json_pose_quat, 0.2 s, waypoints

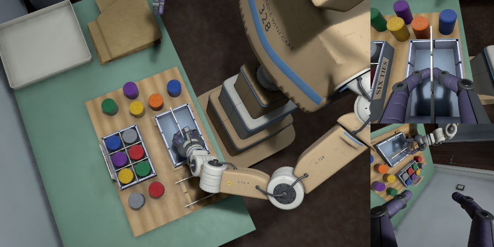R 346 -217 494, 49 69 -53, 29 45 85, 71, tips 0 -44 146, 0 43 147. L 411 43 116, 0 -66 -75, -100 3 -3, 0, tips 0 6 145, 0 -7 146. Base. Camera 510 270 1315, -10 -20 -97, -89 45 0
{"right": {"position": [0.346, -0.217, 0.494], "rotation": [0.151, 0.254, 0.837, 0.461], "gripper": 0.071, "thumb": [0.000, -0.044, 0.146], "index": [0.000, 0.043, 0.147]}, "left": {"position": [0.411, 0.043, 0.116], "rotation": [0.243, 0.647, -0.677, 0.253], "gripper": 0.000, "thumb": [0.000, 0.006, 0.145], "index": [0.000, -0.007, 0.146]}, "base": [0.000, 0.000, 0.000]}

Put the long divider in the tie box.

{"right": {"position": [0.347, -0.217, 0.495], "rotation": [0.134, 0.282, 0.828, 0.467], "gripper": 0.072, "index": [0.000, 0.044, 0.147]}, "left": {"position": [0.411, 0.042, 0.116], "rotation": [0.244, 0.645, -0.680, 0.250], "thumb": [0.000, -0.021, 0.128], "index": [0.000, 0.032, 0.116]}}
